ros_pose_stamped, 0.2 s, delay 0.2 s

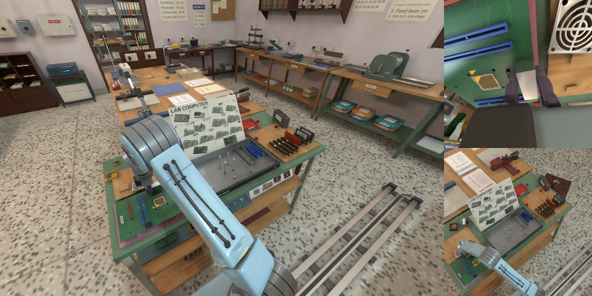R 601 149 45, 0 1 -100, 100 -1 0, 26. Base. Camera 14 139 666, 67 -41 -62, -52 -85 0
pose: {position: {x: 0.6006, y: 0.1491, z: 0.0452}, orientation: {x: -0.712, y: -0.702, z: -0.005, w: 0.002}}
gripper: {position: 0.0256}
base: {forward: 0.0000, left: 0.0000, turn_left: 0.000}

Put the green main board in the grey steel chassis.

pose: {position: {x: 0.6006, y: 0.1491, z: 0.0732}, orientation: {x: -0.712, y: -0.702, z: -0.005, w: 0.002}}
gripper: {position: 0.0000}
